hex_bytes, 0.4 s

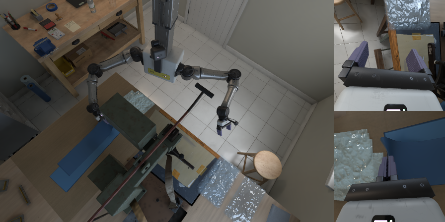R -431 1450 528, 55 71 -44, -62 -1 -78, 2. L 522 1310 423, 22 72 -66, -83 -22 -52, 94. Base. Camera 1527, 5 91 41, 100 -5 0

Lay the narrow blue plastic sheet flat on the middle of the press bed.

906630700800800800F1A800800800800800800000800800800
